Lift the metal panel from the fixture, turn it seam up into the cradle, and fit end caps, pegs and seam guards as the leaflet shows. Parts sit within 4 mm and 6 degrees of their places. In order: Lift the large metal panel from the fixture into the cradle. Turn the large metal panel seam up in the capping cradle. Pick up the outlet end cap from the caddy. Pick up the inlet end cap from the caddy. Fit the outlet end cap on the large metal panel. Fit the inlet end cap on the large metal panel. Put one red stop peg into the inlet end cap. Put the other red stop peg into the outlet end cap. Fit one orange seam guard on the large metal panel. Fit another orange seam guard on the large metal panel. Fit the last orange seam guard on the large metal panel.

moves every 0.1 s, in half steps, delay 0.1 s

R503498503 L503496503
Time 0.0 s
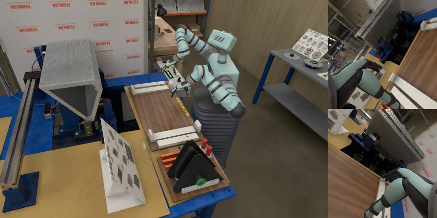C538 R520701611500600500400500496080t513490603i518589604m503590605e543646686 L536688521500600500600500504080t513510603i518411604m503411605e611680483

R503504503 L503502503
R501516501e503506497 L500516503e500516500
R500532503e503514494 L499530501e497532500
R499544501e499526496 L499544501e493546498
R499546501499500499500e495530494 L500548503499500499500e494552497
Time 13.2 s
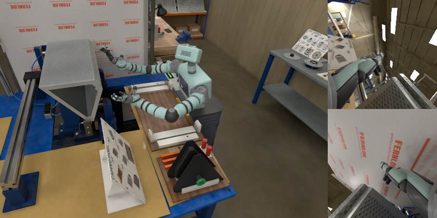C538 R382690673434443451449485585000t554580567i519567588m504571594e479748708 L431690526417444499489516598000t554419567i519432588m504429593e525719512

R435470470500500497500 L432472476502502496500
R435468470502500496500 L430470474502500496500
R439470472 L439472477
R456474478 L454474485501500499500
R473480482 L468480491
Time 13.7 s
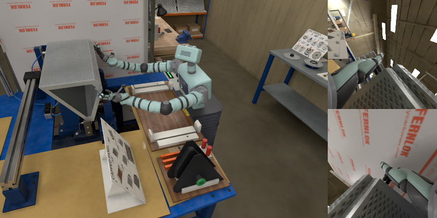C538 R364683666433445450449485585000t554580567i519567588m504571594e469734692 L413683520416445500489515598000t554419567i519432588m504429593e516712524

R482486484499500501500 L480486499500500503500
R492488485498500504500 L487488504498500504500
R500490492 L494492503500500503500
Rt500500501
R502498496
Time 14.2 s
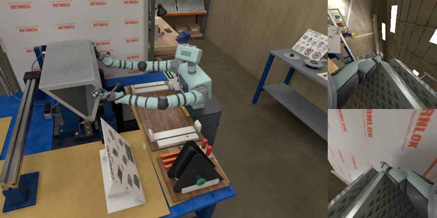C538 R358680662435443450449484585000t554581566i519567588m504571594e466725683 L407680519418443500489515598000t553418566i519432588m504429593e511711533

Ri500494497m500492496 L500498503i500507497m500508497
Ri500489494m500488493 Li500511494m500512494
Ri500492496m500488493 Li499510494m500512493
Ri500501500m500489492 Li499509493m500510492
Ri500504502m500491492 Li500508492m500509492
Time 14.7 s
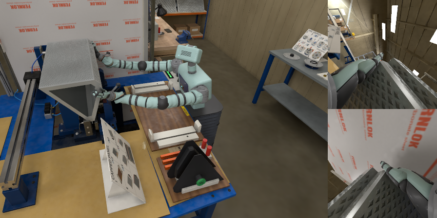C538 R358680663434443450449485585000t556580566i519561585m504560587e466725683 L407680519418443500490515598000t553418566i519442583m504440587e510711533

Rm500492491 Li500507492m500508491
Rm500494491 Li500501500m500507491
Rm500495490 Li500498502m500506491
Rm500494490 Lm500506490
Rm500494490 Lm500506490
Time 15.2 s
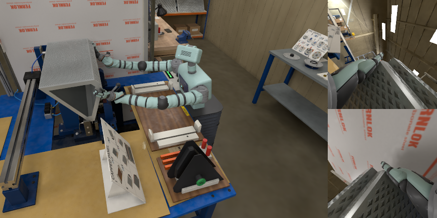C538 R358680663435443450449485584000t554581566i519565587m504548573e466725683 L406680519418443500490515598000t554418566i519449577m504452573e510711533

Rm500494490 Lm500505489
Ri500496497m501500500 Li500501499m500500499
Ri500495497m500500499 Li500502498m500500499
Ri500494497m500500498 Li500503497m500500498
Ri500493496 Li500504496
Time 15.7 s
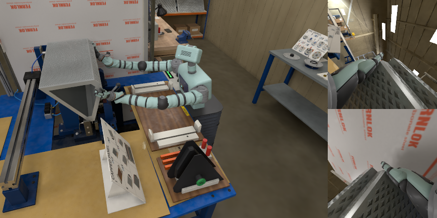C538 R358680663435443450449485584000t554581566i519562585m505543564e466725683 L406680519418443500490515598000t554418566i519448577m504457564e510711533

Ri499492495m500500496 Li500504495m500500496
Ri499493495m500500496 Li500504495m500500496
Ri500495495m500500495 Li500503495m500500496
Ri500495496m500500496 Li500503495m500500496
Ri500496496m500500496 Li500503495m500500496
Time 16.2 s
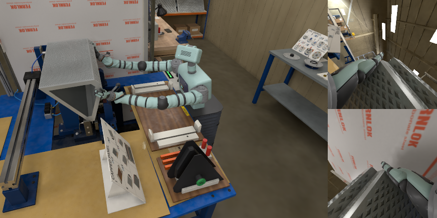C538 R358680662435443450449485584000t554582566i519553578m504542557e466725683 L406680519418443500490515598000t554419566i519453572m504458557e511711533

Ri500496496m500501496 Li500503495m500499496
R506492495i500496496m500501496 L503494503i500502495m500499496
R506478495i500497495m500501496 L503480503i500502495m500499496
R507460496i500497495m500501496 L503462503i500502495m500499496
R510442496i500497495m500501496 L507444505i500501495m500499496
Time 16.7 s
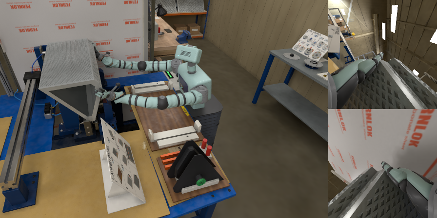C538 R357680662435443450448485584000t552582566i518547573m504542553e466724683 L406680519418443500490515598000t554418565i519457565m504458553e511711533

R518430499501502501500i500497495m500501496 L515432508499498501500i500501495m500499496
R532412503501504504500i500498495m500501496 L528412513497498503500m500499496
R544398506500504506500i500498495m500501496 L538402514497498503500i500501495m500499496
R549394506500502506500i500498495m500501496 L542400516497498506500m500499496
R548404505500502506500i500498495m500502496 L542406516497498506500m500498496
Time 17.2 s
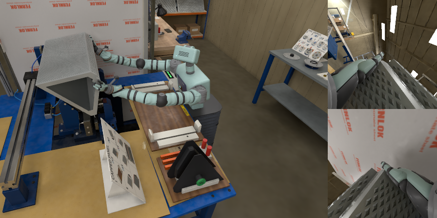C538 R357664663436441451449485585000t554581566i519544567m505540549e465717682 L406664519419442501490515598000t556419566i519458562m504460549e512702532

R547416504500502506500i500498495m500502496 L539418516497498503500i500501496m500498496
R544424503i500499495m500502496 L538426514497498503500m500498496
R540438502501502504500 L535438514i500501496
R537452499i500499495 L529454511498498504500i500501495
R529466496 L519468509
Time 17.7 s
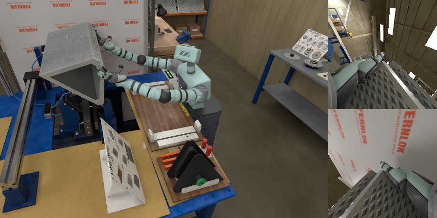C538 R364646666437440450449484584000t555580567i519543563m505539546e466711685 L414646522420440502490516598000t556420566i519458560m504462546e516694530

hold
Ri500499495
hold
hold
hold
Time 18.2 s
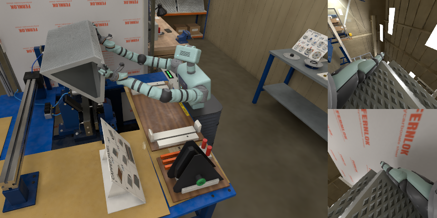C538 R365644666437440450449483584000t555580567i519542562m505538546e466710685 L414644522420440502490516598000t556420567i519459559m504462545e516693529

hold
B494501500
R522486494 B485504500
Ri500499495 B474507500
Li500500495 B464509500
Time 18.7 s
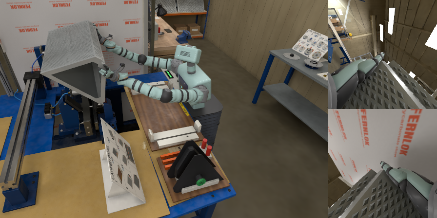C538 R366645666437441450449484584000t555580567i519542561m505538546e469710686 L416645522419441502490517598000t556420567i519458559m504462545e519693529

R543472493 B455512500
R538478495495502507500 B447514499
B442515499
R523486495497502506500 B439515500
B437516500
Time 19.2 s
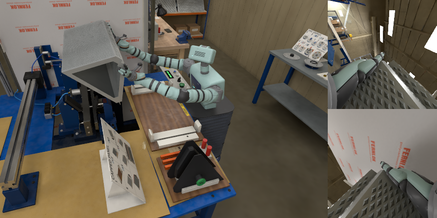C538 R396643668437440450449483585000t555580567i519542561m505538546e496711689 L445643524420440502490517598000t556420566i519458558m504462545e546693531

R516488494 B438516500
B441515500
B445514500
R515488492 B451513499
B459511499
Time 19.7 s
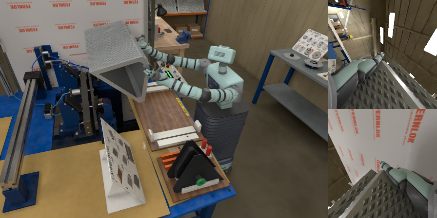C538 R431643671437440450449483585000t555580567i519542561m505538546e530710691 L479643527420440502490517598000t556420566i519458558m504462545e580693534

B469508500
R507490493 B479505500
B490503500
hold
hold
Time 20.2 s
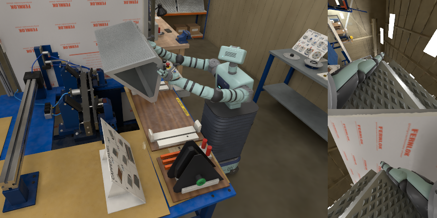C538 R446643672437440451449483585000t555580567i519542561m505538546e546710691 L495643528420440502490517598000t556420566i519458558m504462545e595693536

hold
hold
R531476496
hold
hold
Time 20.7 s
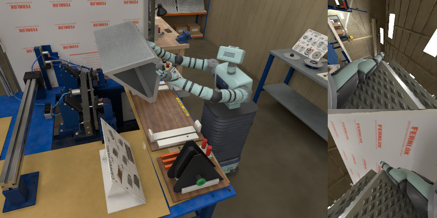C538 R445644672437440450449483585000t555580567i519542561m505538546e546710691 L494643528420440502490517598000t556420566i519458558m504462545e595693535

hold
hold
R534492493499502501500 L521494505501498501500
R551498491500502497500e503528530 L540502502503498497500
R567504487500502492500e510526553 L557510500505498493500
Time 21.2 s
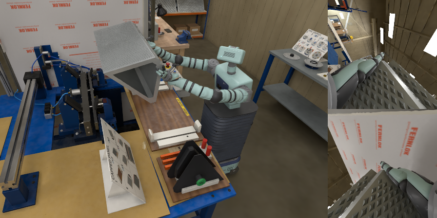C538 R446645672436441450449484584000t555580566i519542561m505538546e546712693 L494645528419442502490516598000t556420566i519458558m504462545e596693533

R577508484503502489500e515508567 L567514496506498489500
R582520480505502485500e524494573 L572522493508498485500
R582526480507502480500e527486565 L575526493506498483500
R582530477508500479500e530474559 L577530492507498480500
R582530477507500480500e532466552 L577530492509496481500
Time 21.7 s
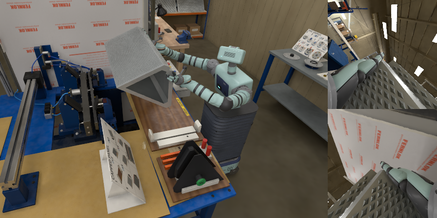C538 R463654670427456448447488584000t555580567i519542561m505538546e553713716 L511654525410457499493512599000t556420566i519458558m504462545e610696516

R583530478507502478500e529456538 L575530493509496481500
R582528480507502478500e526460528 L574528492507496480500
R582530480508502479500 L577528492507496480500
R580532478509502478500 L574532492508496479500
R577532478508502476500 L571532492507496478500
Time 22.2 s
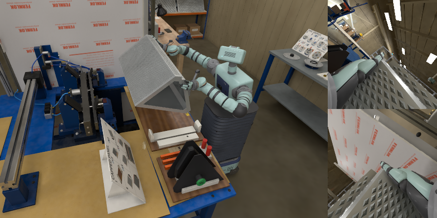C538 R483666665420478445445494583000t555580567i519542561m505539546e563703730 L531667521402478496495506600000t556420566i519458558m504462546e629697504

R573536479508502476500 L570534493507496478500
R565538482509502478500 L560536494507496478500
R550542484508504479500 L545538496508496479500
R530546486507504480500i500499495 L527544497507496480500i500500496
R515548487508504482500 L511548498505496482500
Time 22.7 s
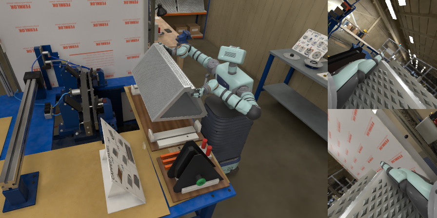C538 R499680662417501444444501583000t555580566i519542560m504539546e567701734 L547680517400501496496499600000t556420566i519458558m504462546e646696500

R503548489508504485500 L500546500504494483500
R499544493506502486500 L494542503502494485500i500500496
R500534494506502489500 L494532505501496489500
R503522494505504493500i500500496 L498518507502496493500
R506506495 L503504506
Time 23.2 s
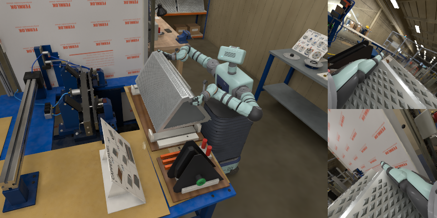C538 R499695660419517444444505582000t555580566i519542559m504539546e566704734 L546696516401517497496495600000t556420566i520458557m504461546e648698499

Ri500500496 Li500500496
hold
R509492498i500500496
hold
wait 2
R503502497503504500500i500500496 L504500510497496497500
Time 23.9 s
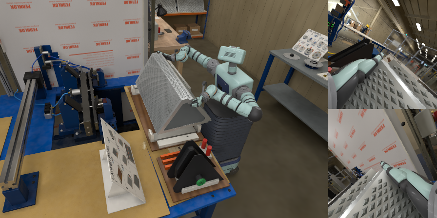C538 R499697660419518444444506582000t556580566i520542558m504539546e566704734 L546698516402518497496493600000t556420566i520458557m504461546e647698499

R499514499503504497500 L502512511499496496500
R499522499503504494500 L499518511500494494500i500500496
R499524499505504493500 L498518510499494493500
R500522497505504493500i500500496 L500518508500496492500
R504518496505504493500 L501518507500496492500
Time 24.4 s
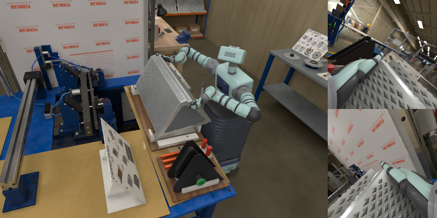C538 R497703660420523444444507583000t556581566i520542558m504539546e566706734 L545703517403522497495493600000t556419566i520458557m504461546e646700499

R504516496506504495500 L500514506500496492500
R504512496506504495500 L500510506499496493500e476500506
R504506496i500500496 L500504506i500500496
Ri500500496 Li500500496
Li500500496
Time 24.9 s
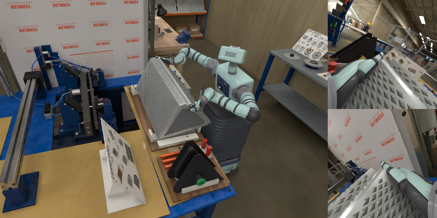C538 R496708660421528445445508583000t556581565i519542557m504539547e565707734 L545708517404527497495491599000t556419565i519458556m504461546e645700499

Ri500500496 Li500500496
Rm500502496 Lm500498496
Ri499500505m500498506 Li499500505m500502506
Ri499509522m500503527 Li499491523m500497527
Ri500524530m500526545 Li500478530m500474545
Ri501525523m499531538 Li501476524m500470538
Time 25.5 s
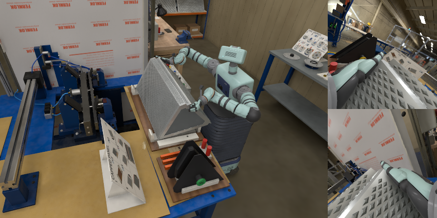C538 R497708660421528445445508583000t556581566i519542565m505536554e565707733 L545708517404528497494492599000t556419565i519459564m504464554e644700499

Ri501521511 Li501478512
Rm500513505 Lt499501502i501482505m500486505
Rt498499502i500503501m500507502 Li501489502m500492502
R499504499500500500500 L497500503t499502502i500500499
R495504510498498504500i500499500 L500500492498502504500i500505498
